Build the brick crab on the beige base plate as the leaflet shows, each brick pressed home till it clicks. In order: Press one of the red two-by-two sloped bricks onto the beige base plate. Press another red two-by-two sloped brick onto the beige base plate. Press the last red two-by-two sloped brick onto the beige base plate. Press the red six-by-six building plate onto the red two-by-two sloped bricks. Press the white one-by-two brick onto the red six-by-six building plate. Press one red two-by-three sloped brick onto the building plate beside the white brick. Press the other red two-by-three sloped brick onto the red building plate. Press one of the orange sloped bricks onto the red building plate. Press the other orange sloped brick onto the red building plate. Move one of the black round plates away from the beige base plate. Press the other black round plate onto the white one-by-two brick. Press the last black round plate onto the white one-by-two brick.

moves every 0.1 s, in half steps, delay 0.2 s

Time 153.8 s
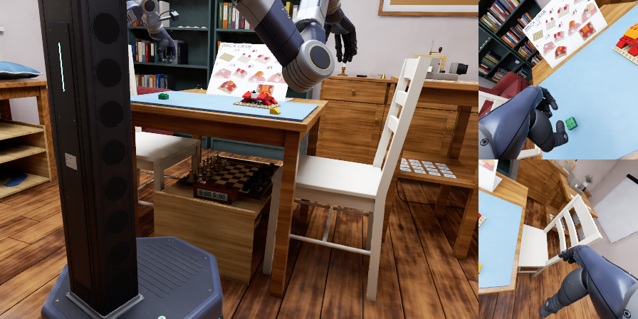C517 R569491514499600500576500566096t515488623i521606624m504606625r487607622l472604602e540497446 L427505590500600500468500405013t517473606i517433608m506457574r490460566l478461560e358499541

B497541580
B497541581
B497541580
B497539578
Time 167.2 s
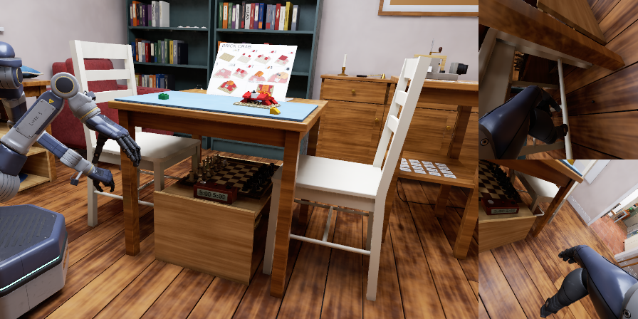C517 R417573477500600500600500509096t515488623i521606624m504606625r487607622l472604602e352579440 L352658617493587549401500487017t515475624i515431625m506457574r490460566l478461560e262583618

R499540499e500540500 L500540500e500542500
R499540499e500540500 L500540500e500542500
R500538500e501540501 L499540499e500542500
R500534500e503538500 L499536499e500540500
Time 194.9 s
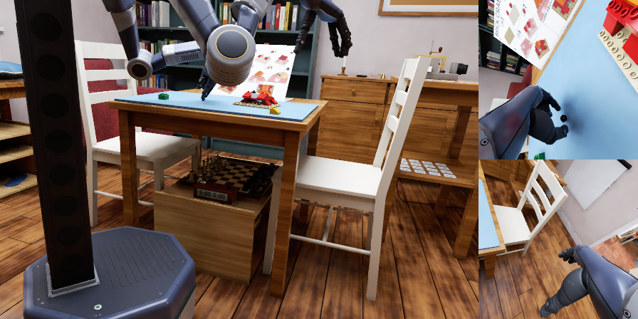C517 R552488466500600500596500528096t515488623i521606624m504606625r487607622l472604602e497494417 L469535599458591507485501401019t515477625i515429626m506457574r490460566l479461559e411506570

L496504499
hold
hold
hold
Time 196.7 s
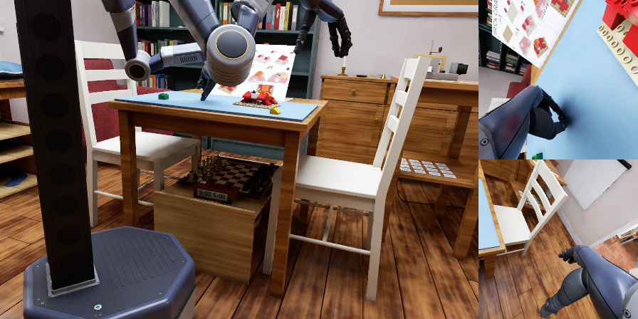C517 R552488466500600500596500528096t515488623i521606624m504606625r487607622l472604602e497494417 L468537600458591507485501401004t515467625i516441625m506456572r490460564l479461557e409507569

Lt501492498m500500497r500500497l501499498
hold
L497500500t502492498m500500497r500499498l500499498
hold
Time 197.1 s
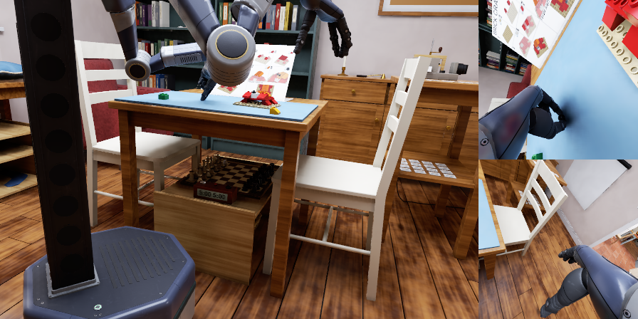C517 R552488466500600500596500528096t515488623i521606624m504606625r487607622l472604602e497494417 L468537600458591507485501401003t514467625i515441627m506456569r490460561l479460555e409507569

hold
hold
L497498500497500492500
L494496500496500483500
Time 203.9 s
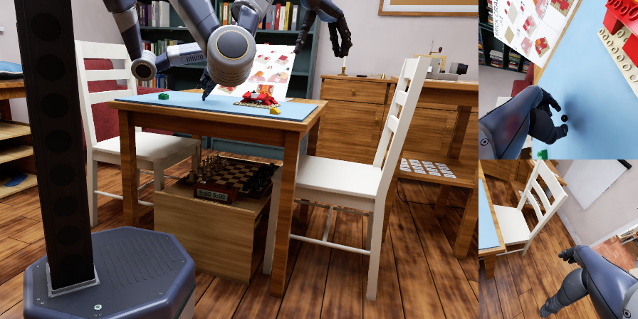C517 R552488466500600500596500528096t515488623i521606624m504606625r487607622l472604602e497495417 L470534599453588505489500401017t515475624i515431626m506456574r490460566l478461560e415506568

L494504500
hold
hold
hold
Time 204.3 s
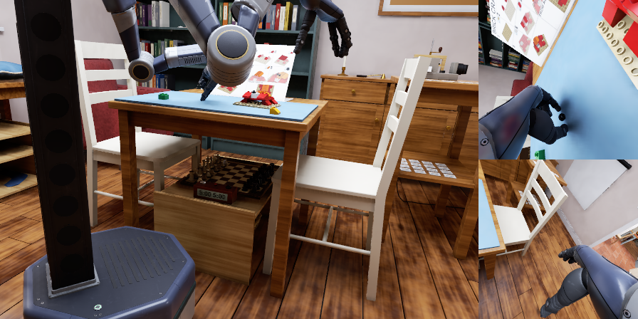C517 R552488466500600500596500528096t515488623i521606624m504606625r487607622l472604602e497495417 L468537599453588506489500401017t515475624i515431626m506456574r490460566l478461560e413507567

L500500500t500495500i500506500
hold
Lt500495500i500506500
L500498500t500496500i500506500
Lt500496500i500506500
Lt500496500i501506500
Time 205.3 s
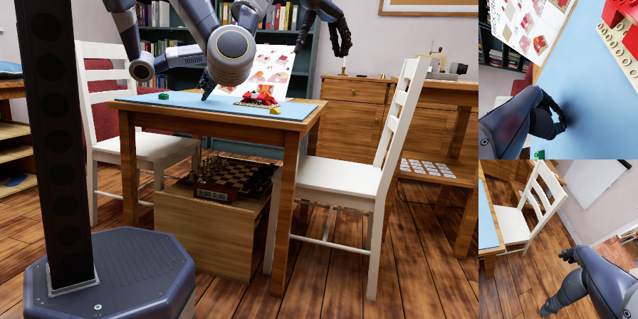C517 R552488466500600500596500528096t515488623i521606624m504606625r487607622l472604602e497495417 L469537599453588506489500401005t515468625i516441627m506456574r490460566l478461560e413507567

Lt501490498i501508498
Lm500500497r500500497l501499497
Lt501492498m500500497r500500497
Lm500500497l500500498
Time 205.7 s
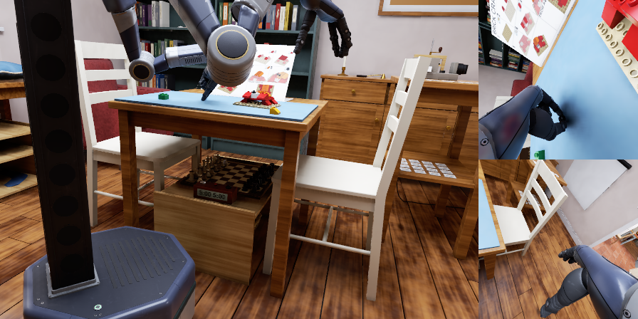C517 R552488466500600500596500528096t515488623i521606624m504606625r487607622l472604602e497495417 L469536599453588506489500401004t515468625i516442626m506456571r490460563l479461557e413507567

Lm500500497r500500497l500500498
L497494500
L497488500500500497500m500500497r500499498l500499498
L497484500500500492500
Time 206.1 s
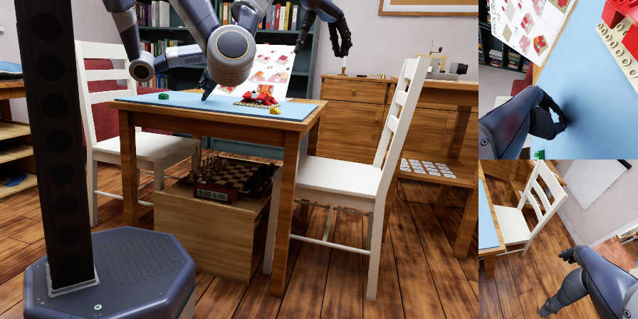C517 R552488466500600500596500528096t515488623i521606624m504606625r487607622l472604602e497495417 L469536599453588506489500401004t515468625i516442626m506456568r490460560l479460555e413507567

L494484500498500485500
L492488500496500475500t501491497m500500499r499499499
L492494500495500466500
L492496500495500463500t500493498i501508497r499499499
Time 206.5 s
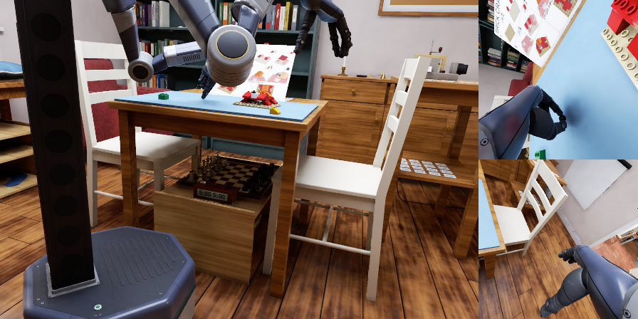C517 R552488466500600500596500528096t515488623i521606624m504606625r487607622l472604602e497495417 L469534599459591505489500401004t515468625i516443626m507456566r491459558l479459553e411508566

L492498500497500465500
L492500500497500465500t499503502i500499501m500501509r500501508l500502507
L494500500499500477500t500500502i500499502
Lt500499501i500500501r500501507
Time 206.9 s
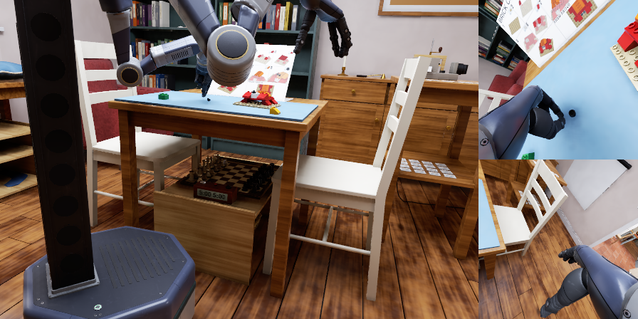C517 R552488466500600500596500528096t515488623i521606624m504606625r487607622l472604602e497495417 L468533599487599501489500401000t515462623i517449624m507456565r490458558l478459553e400514554

Lt500496500i500502500
L497500500499502499500t500504500i499493500
L497498500498504496500t500513500i498482500
L499496499498510490500i499484500
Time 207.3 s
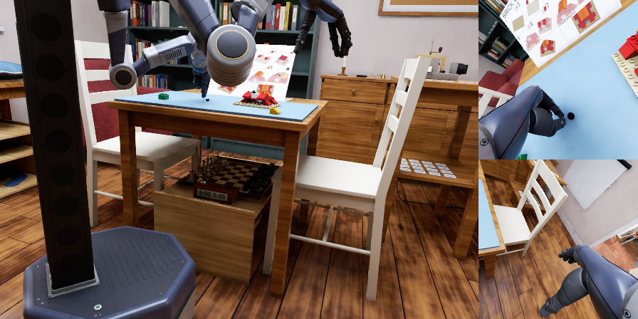C517 R552488466500600500596500528096t515488623i521606624m504606625r487607622l472604602e497495417 L468533599494600501489501401000t515462624i517448626m507457574r490460566l478461559e399514552

L499494499496518483500
L499492499496524478500
L497492500493528475500
L499492501492530474500
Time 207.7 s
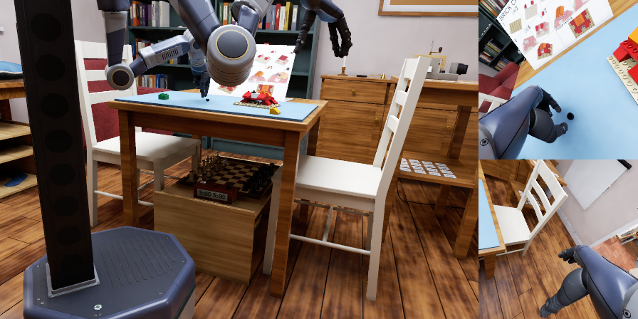C517 R552488466500600500596500528096t515488623i521606624m504606625r487607622l472604602e497495417 L468532599503600499479500402015t515474624i516432626m507457574r490460566l478461560e396516544

L501494501490530472500
L501496501487530472500
L501498501486530474500
L503502503486530474500
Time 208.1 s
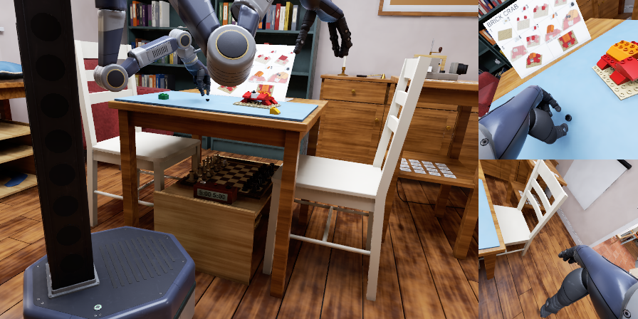C517 R552488466500600500596500528096t515488623i521606624m504606625r487607622l472604602e497495417 L470531599522597489457499410015t515474624i516432626m507457574r490460566l478461560e395516534

L503508503485530475500
L503508503483530477500
L503508503482528478500
L501508501484524482500
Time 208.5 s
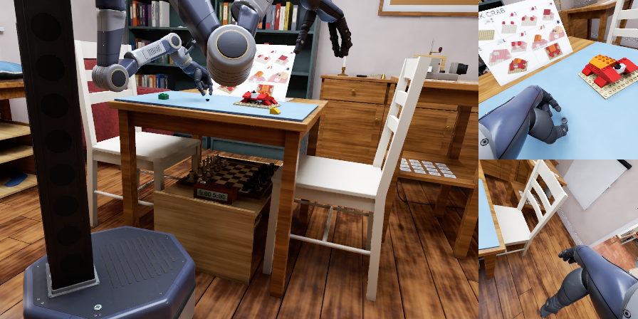C517 R552488466500600500596500528096t515488623i521606624m504606625r487607622l472604602e497495417 L471531599534591475440500420015t515474624i516431626m507457574r490460566l478461560e395516534

L499504501487518488500
L500502500493512493500
hold
L499500499499500499500
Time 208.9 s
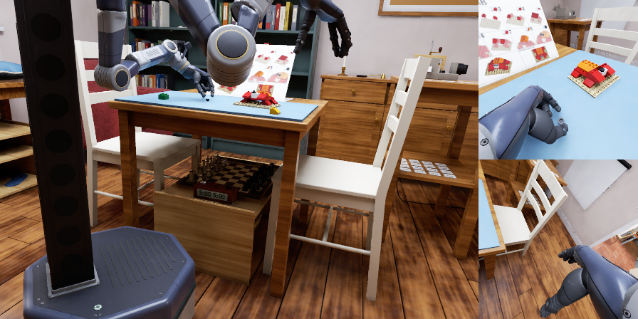C517 R552488466500600500596500528096t515488623i521606624m504606625r487607622l472604602e497495417 L472533599539582458427500432015t515474624i516431626m507457574r490460566l478461560e394516541

hold
hold
L497506500
L497514500
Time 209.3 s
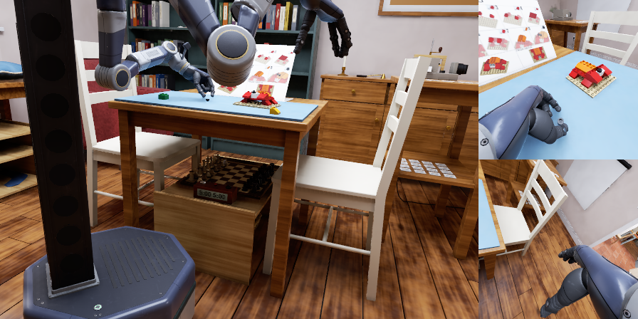C517 R552488466500600500596500528096t515488623i521606624m504606625r487607622l472604602e497495417 L472533599539581456425500433015t515474624i516431626m507457574r490460566l478461560e394516542

L499516499
L499514499
L497510500
L497506500
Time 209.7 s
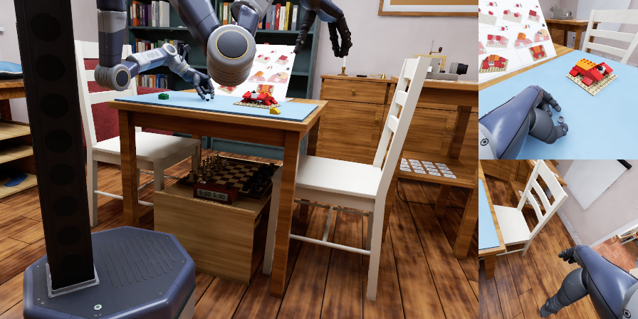C517 R552488466500600500596500528096t515488623i521606624m504606625r487607622l472604602e497495417 L472535599539581456425500433015t515474624i516431626m507457574r490460566l478461560e394516541

hold
hold
Lt500495500i500506500
hold
Li500507499
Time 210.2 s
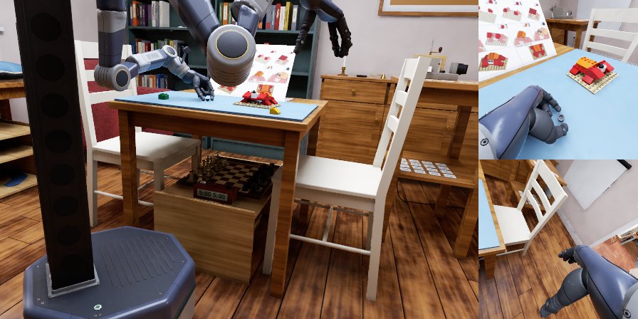C517 R552488466500600500596500528096t515488623i521606624m504606625r487607622l472604602e497495417 L472537599539581456426500433015t516474624i516431626m507457574r490460566l478461560e394516540

Lt499496500i500507499
Lt499496500i500506500
Lt499496500
Lt499499500i500501500
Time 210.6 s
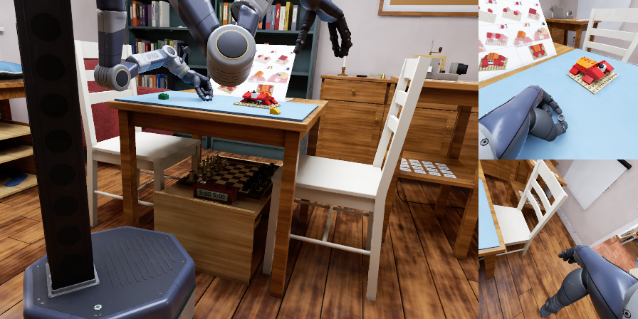C517 R552488466500600500596500528096t515488623i521606624m504606625r487607622l472604602e497495417 L472537599539581456425500433006t516469624i516440625m507457574r490460566l478461560e394516540

Lt500495498i501505498m500500499r500500499l501500499
Lt500493497i501507497m500500497r500500497l501500497
hold
Lt500492498m500500497r500500497
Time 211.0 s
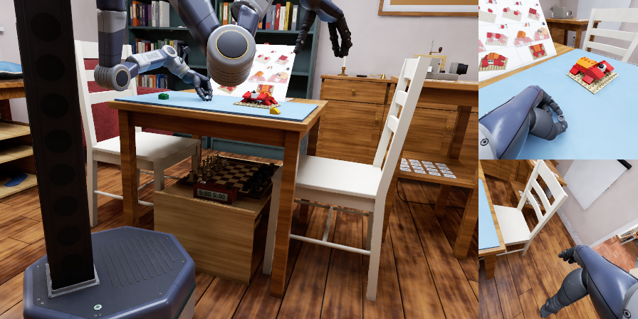C517 R552488466500600500596500528096t515488623i521606624m504606625r487607622l472604602e497495417 L472537599539581456425500433005t516469624i516441625m507457574r490460565l479461559e394516540

Lt499495499i500504499m500500497r500500497l501500498
Lm500500497l500499498
Lr500499498
hold
hold
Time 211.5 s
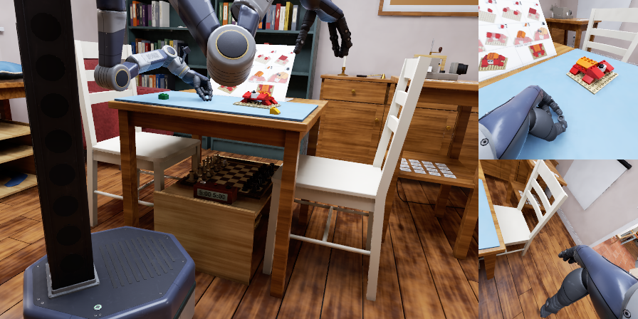C517 R552488466500600500596500528096t515488623i521606624m504606625r487607622l472604602e497495417 L472537599539581456425500433004t516468624i516441625m507457569r490460561l479461555e394516540

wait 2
L497496500
L497494500
L500490500503500503500
L500490500506500505500
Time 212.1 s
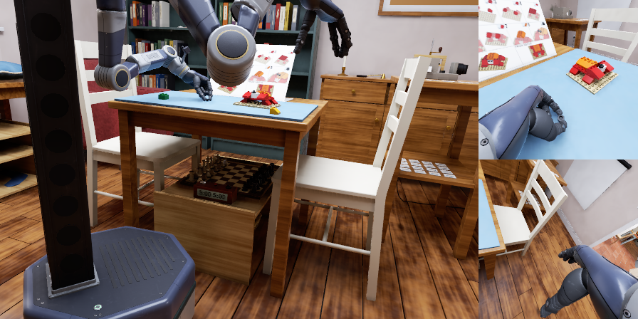C517 R552488466500600500596500528096t515488623i521606624m504606625r487607622l472604602e497495417 L471536599539581456425500433004t515468624i516441625m507457568r490459560l478460555e394516540

L500494497510500509500
L501496496516500515500
L503496494522500520500
L503496494525500523500t502495500i501505499
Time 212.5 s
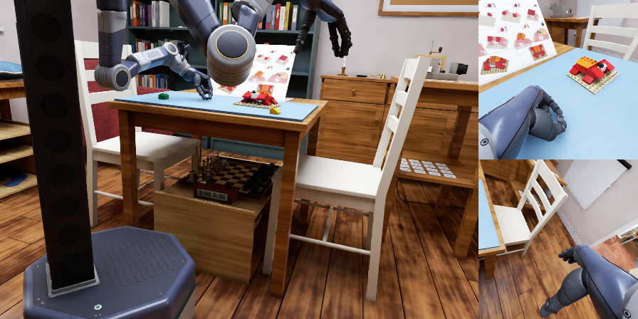C517 R552488466500600500596500528096t515488623i521606624m504606625r487607622l472604602e497495417 L472535599536584460425500433004t515468624i516441625m507457568r490459560l478460555e394516541

L503496497527500524500
L504496496527502524500
L501496496522502520500
L501498496518500516500
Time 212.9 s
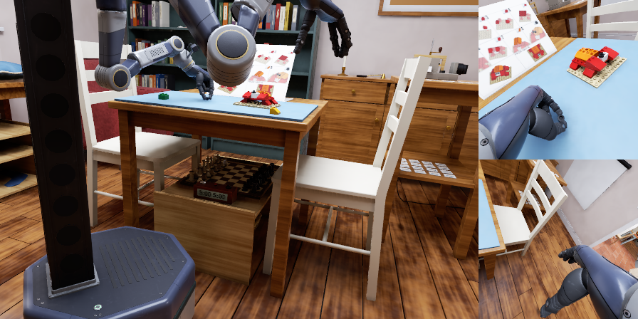C517 R552488466500600500596500528096t515488623i521606624m504606625r487607622l472604602e497495417 L472535599520595476426499433004t516468625i516441626m507457568r490459560l478460555e395516540

L501500496515500513500
L501500496515500513500
L501498499515500513500
L501498499513500512500
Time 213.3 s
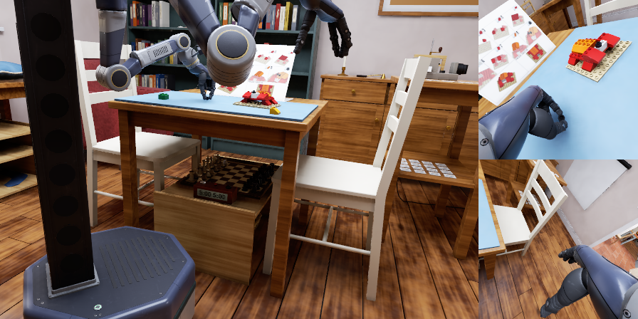C517 R552488466500600500596500528096t515488623i521606624m504606625r487607622l472604602e497495417 L472535598507599490425499433004t516468625i516441626m507457568r490459560l478460555e395516541

L500500497513500512500
L501500496515500513500
L501498496515500513500e498498520
L503500497514502515500
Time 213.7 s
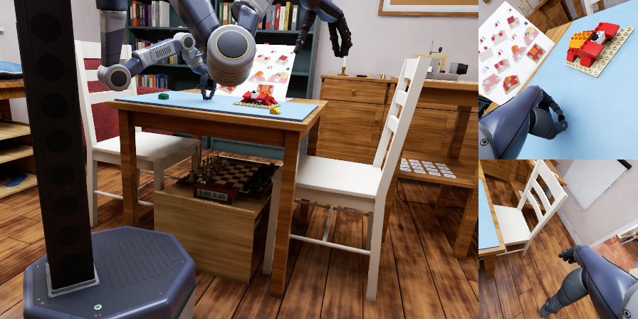C517 R552488466500600500596500528096t515488623i521606624m504606625r487607622l472604602e497495417 L472535598497600500426498433004t516468625i516441626m507457568r490459560l478460555e395516542

L500500500515500513500
L500500497513500512500
L501500496513500512500
L501500496515502513500
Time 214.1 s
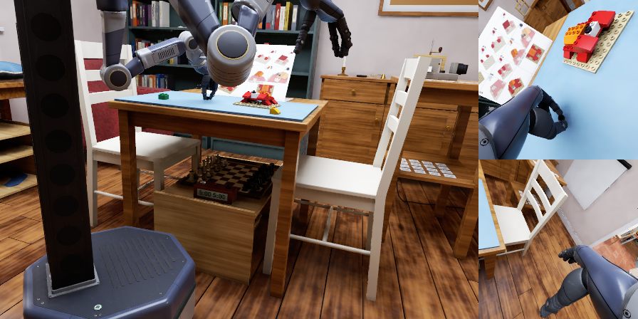C517 R552488466500600500596500528096t515488623i521606624m504606625r487607622l472604602e497495417 L472535598487598512425498433004t516468625i516441626m507457568r490459560l478460555e395516546

L500500497514502515500
L500500497514500515500
L501502499515500513500
L501502499515502513500
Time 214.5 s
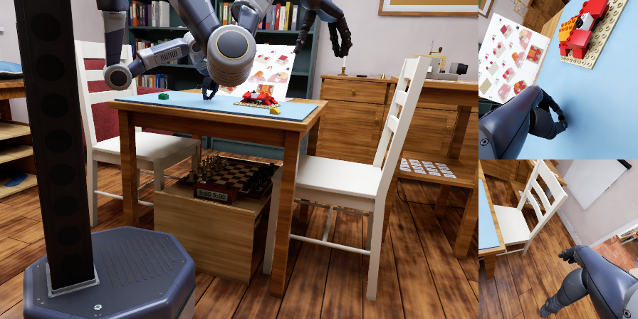C517 R552488466500600500596500528096t515488623i521606624m504606625r487607622l472604602e497495417 L473535598477595522425497434004t516468625i516441626m507457568r490459560l478460555e396515548

L500500497515502513500
L500500497515500513500
L501502496515500513500
L501502496513500512500
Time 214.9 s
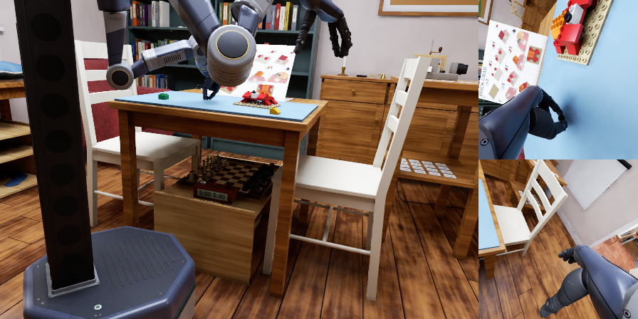C517 R552488466500600500596500528096t515488623i521606624m504606625r487607622l472604602e497495417 L473535598466588533425496434004t516468625i516441626m507457568r490459560l478460555e398514551

L500502497513500512500
L500500497516502515500
L500502497521502519500
L501504499524502521500
